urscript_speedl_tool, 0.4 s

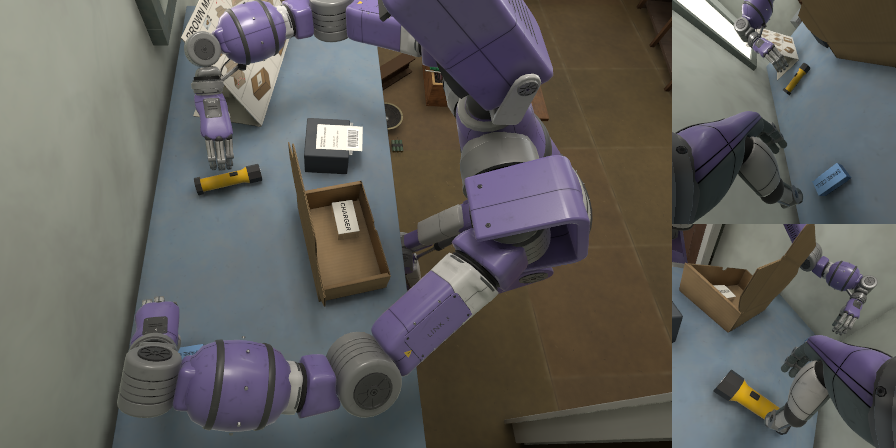R -229 832 611, -11 99 -12, 28 -9 -96, 63, tips 15 8 125, 21 86 126, 4 86 126, -13 86 122. L -267 784 175, -25 97 -5, 18 0 -98, 63, tips 15 -8 125, 21 -86 125, 4 -86 126, -13 -87 122. Base. Camera 948, 3 89 46, 100 -4 0

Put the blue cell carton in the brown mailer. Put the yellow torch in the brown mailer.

speedl(in_tool([-0.002, 0.015, 0.013, 0.00, 0.00, 0.00]), a=5) # right
rq_move(88) # right
set_thumb([0.000, 0.000, 0.000]) # right
set_index([0.000, 0.000, 0.000]) # right
set_middle([0.000, 0.000, 0.000]) # right
set_ring([0.000, 0.000, 0.000]) # right
speedl(in_tool([0.028, 0.002, 0.120, 0.01, 0.00, 0.04]), a=5) # left
rq_move(88) # left
set_thumb([0.000, 0.000, 0.000]) # left
set_index([0.000, 0.000, 0.000]) # left
set_middle([0.000, 0.000, 0.000]) # left
set_ring([0.000, 0.000, 0.000]) # left
set_base([0.000, 0.000, 0.000])
